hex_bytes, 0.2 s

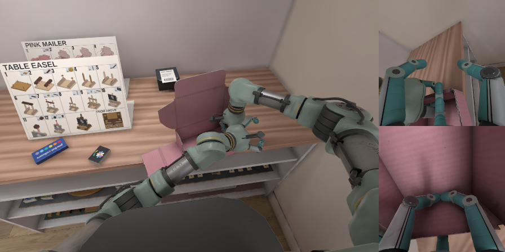R 174 607 485, 0 100 0, 29 0 96, 8, tips 0 -12 144, 10 1 143, -11 10 146. L 235 514 416, 74 39 55, 52 18 -83, 64, tips 0 43 147, 37 -21 146, -25 -23 145. Base. Head -8 49. Camera 1404, 0 75 66, 100 0 0

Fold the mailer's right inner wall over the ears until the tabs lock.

800800800800800800FFF8008008008008008008008008007F18078088008008007E58008008008008008007DC7D6802800800800800800
